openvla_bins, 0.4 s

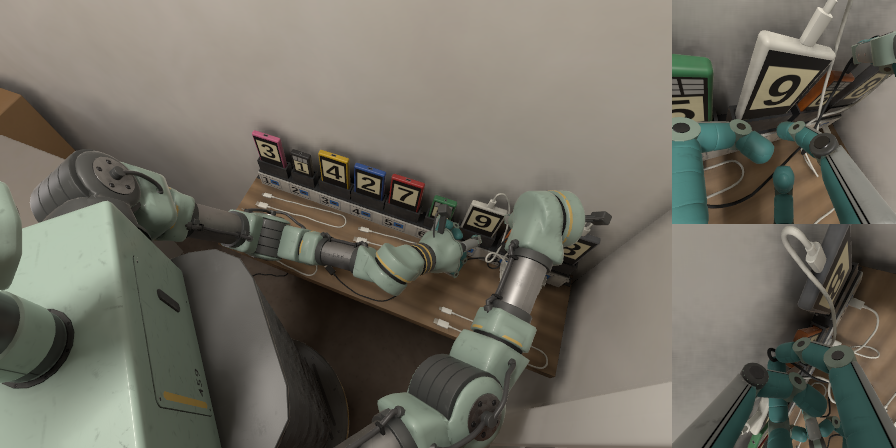R 387 -6 786, 38 0 93, -44 88 18, 14, tips 0 28 102, 7 -4 138, -8 -4 138. L 291 33 852, 81 -20 55, 54 -14 -83, 10, tips 0 0 146, 16 -10 108, -17 -10 109. Base. Camera 1705, -5 -48 -88

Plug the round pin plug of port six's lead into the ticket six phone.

128 133 134 128 128 128 1 128 128 127 128 128 128 128 128 128 128 128 128 128 128 128 18 128 128 128 128 128 128 128 128 128 128 128 128
